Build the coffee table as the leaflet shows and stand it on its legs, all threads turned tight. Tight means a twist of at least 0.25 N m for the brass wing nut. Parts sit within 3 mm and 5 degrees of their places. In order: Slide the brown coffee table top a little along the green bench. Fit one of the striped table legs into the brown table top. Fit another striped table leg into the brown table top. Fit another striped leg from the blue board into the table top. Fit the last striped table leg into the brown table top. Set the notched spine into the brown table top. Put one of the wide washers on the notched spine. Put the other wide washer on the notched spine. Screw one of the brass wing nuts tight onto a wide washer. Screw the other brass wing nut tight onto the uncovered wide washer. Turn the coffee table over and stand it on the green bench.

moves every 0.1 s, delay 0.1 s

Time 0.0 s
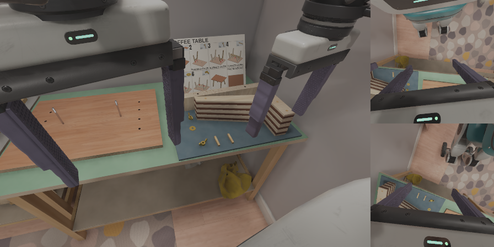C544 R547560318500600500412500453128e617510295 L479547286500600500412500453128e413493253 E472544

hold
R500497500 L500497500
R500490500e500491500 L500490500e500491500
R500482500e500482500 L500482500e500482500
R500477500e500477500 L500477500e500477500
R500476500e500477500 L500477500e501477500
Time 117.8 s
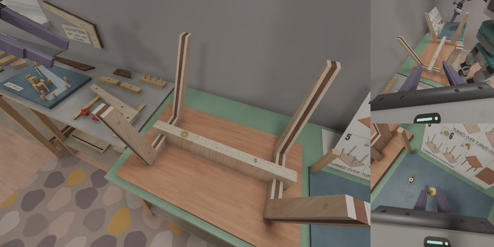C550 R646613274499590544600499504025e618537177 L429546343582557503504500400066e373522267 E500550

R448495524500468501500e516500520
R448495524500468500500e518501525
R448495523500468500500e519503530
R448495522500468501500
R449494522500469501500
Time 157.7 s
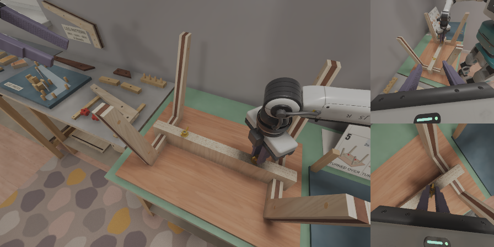C550 R557618318517598507534501406017e613540284 L429545343582557503504500400066e374522267 E500550

R499504498499489501500e502497498
R499503499499481500500
R499502499499474500500
R499501500499470500500
R499500500499468500500
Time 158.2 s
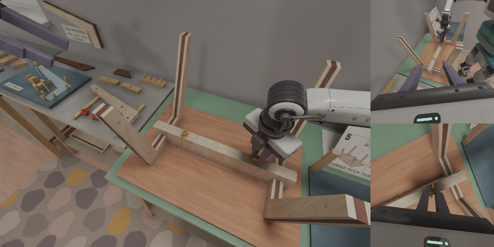C550 R556619318514598511557501418017e615539282 L429545343582557503504500400066e374522267 E500550

R499498501500467500500
R499497501500467500500
R498497501500468500500e509493491
R498498501500468500500
R499497501500467500500
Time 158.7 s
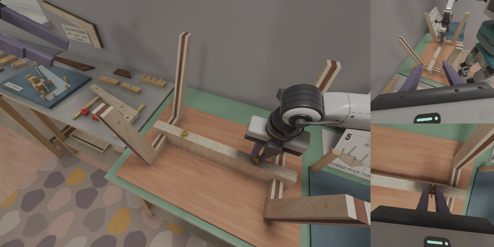C550 R556618319506598517594500466017e619537278 L429545343582557503504500400066e373522267 E500550

R499498500500468500500
R499498500500470500500
R498498501500473500500
R499498501500480500500
R500499500500487500500
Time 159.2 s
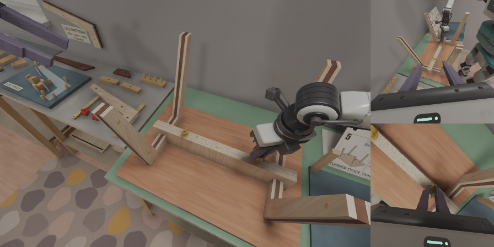C550 R555616319496598517598500522017e623536273 L429545343582557503504500400066e374522267 E500550

R500499500500494500500
hold
hold
hold
R500503499
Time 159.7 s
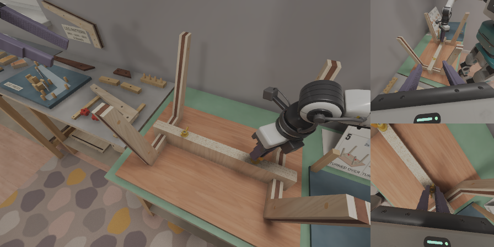C550 R555616319494598516594500534017e623536272 L429545343582557503504500400066e374522267 E500550

R500505499
R500506499e499500501
R500505500e500497501
R500505500e499500501
R500505500500501500500
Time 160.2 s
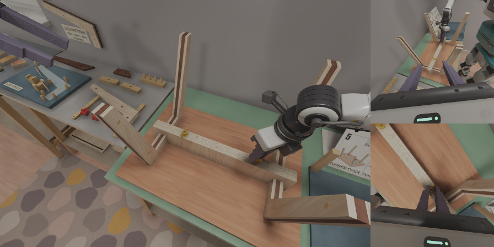C550 R555618319494598517594500534017e623535273 L429545343582557503504500400066e374522267 E500550

R500504500500507500500
R500503500500515500500
R500502500500519500500
R500502500500519500500
R500502500500519501500
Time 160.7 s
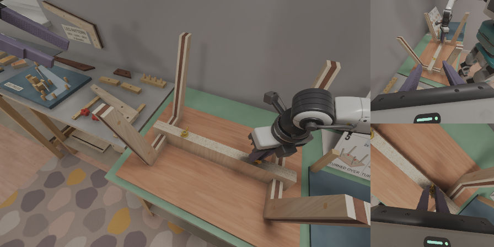C550 R555620319498598518599500512017e622537274 L429546343582557503504500400066e373522267 E500550

R501502500500519501500
R501502499500519500500
R501502499499520500500e496500506
R501502499499520500500
R501502499500519500500
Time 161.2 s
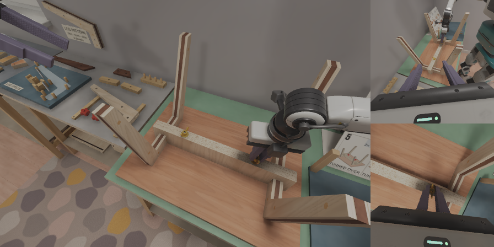C550 R555619319504598517597500477017e620538277 L429545343582557503504500400066e374522267 E500550

R501502499500519500500
R501502499499519500500
R501502498499520500500
R501502498500520500500
R501502498500519500500
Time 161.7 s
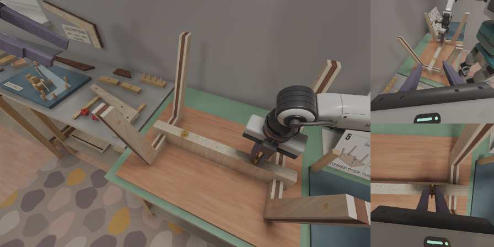C550 R556619319510598515583500444017e617539279 L429545343582557503504500400066e374522267 E500550

R501502498499519500500e496499505
R501502498499520500500
R501502498499520500500
R501502497500519500500
R500502497500519500500
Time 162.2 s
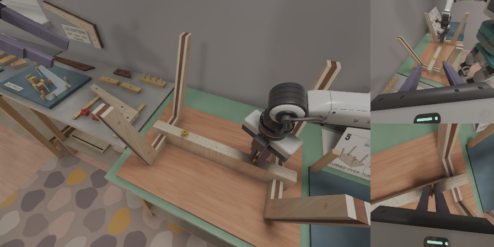C550 R556620318514598511559500419017e615540282 L429546343582557503504500400066e374522267 E500550

R500502497499520500500
R500502497499518500500
R501502497499511500500
hold
R501502498499501500500
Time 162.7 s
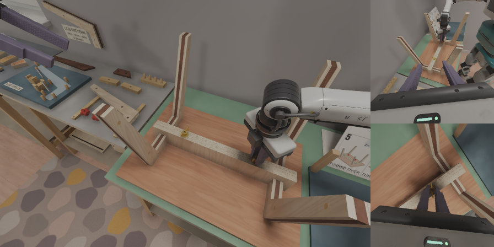C550 R556620318516598507534501406016e613541284 L429546343582557503504500400066e374522267 E500550

hold
R500500500500500500500
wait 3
R500500500500500500530
R501501499
R501501498
R501501498
